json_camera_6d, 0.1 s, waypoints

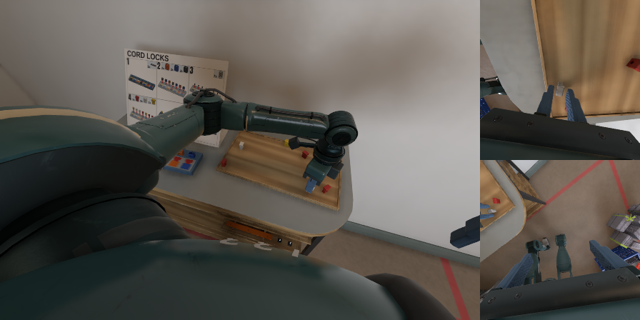R 336 129 220, 0 67 74, 77 47 -43, 110. L 215 73 561, 0 67 74, 65 -56 51, 24. Base. Head 40 48. Camera 1281, 0 -67 -74
{"right": {"position": [0.336, 0.129, 0.220], "rotation": [0.637, -0.573, 0.516, 0.771, 0.473, -0.426], "gripper": 0.110}, "left": {"position": [0.215, 0.073, 0.561], "rotation": [-0.763, -0.478, 0.435, 0.646, -0.564, 0.514], "gripper": 0.024}, "base": [0.000, 0.000, 0.000], "head": [0.690, 0.837]}

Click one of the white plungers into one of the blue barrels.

{"right": {"position": [0.336, 0.129, 0.220], "rotation": [0.637, -0.573, 0.516, 0.771, 0.473, -0.426], "gripper": 0.110}, "left": {"position": [0.215, 0.078, 0.567], "rotation": [-0.763, -0.478, 0.435, 0.646, -0.565, 0.513], "gripper": 0.024}, "base": [0.000, 0.000, 0.000], "head": [0.687, 0.836]}
